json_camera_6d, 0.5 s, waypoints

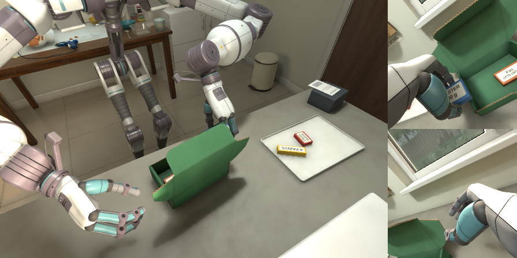R -142 177 509, 83 14 53, 34 63 -70, 37, tips 21 29 153, 30 87 154, 6 86 155. L 84 9 735, 5 72 69, -55 -55 62, 49, tips 21 -19 153, 29 -88 155, 5 -88 154. Base. Camera 1420, -5 -72 -69
{"right": {"position": [-0.142, 0.177, 0.509], "rotation": [0.438, -0.760, -0.480, 0.336, 0.634, -0.697], "gripper": 0.037, "thumb": [0.021, 0.029, 0.153], "index": [0.030, 0.087, 0.154], "middle": [0.006, 0.086, 0.155]}, "left": {"position": [0.084, 0.009, 0.735], "rotation": [-0.831, 0.412, -0.374, -0.554, -0.554, 0.622], "gripper": 0.049, "thumb": [0.021, -0.019, 0.153], "index": [0.029, -0.088, 0.155], "middle": [0.005, -0.088, 0.154]}, "base": [0.000, 0.000, 0.000]}

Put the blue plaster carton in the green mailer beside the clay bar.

{"right": {"position": [-0.143, 0.177, 0.509], "rotation": [0.437, -0.760, -0.480, 0.336, 0.633, -0.697], "gripper": 0.037, "thumb": [0.021, 0.030, 0.153], "index": [0.030, 0.087, 0.154], "middle": [0.006, 0.086, 0.155]}, "left": {"position": [0.022, 0.082, 0.718], "rotation": [-0.827, 0.416, -0.379, -0.561, -0.549, 0.620], "gripper": 0.034, "thumb": [0.022, -0.037, 0.150], "index": [0.029, -0.077, 0.152], "middle": [0.006, -0.081, 0.152]}, "base": [0.000, 0.000, 0.000]}
